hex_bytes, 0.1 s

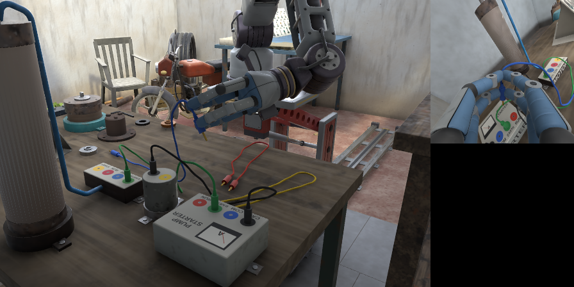R -30 191 613, -90 22 -37, -21 51 83, 0, tips 19 -3 146, 18 5 148, -18 10 145, -18 -11 146. Camera 395, 0 38 93, 100 1 0

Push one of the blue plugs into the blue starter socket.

78A7897F88AC81A76DFFF800800800800800800800800800800800800
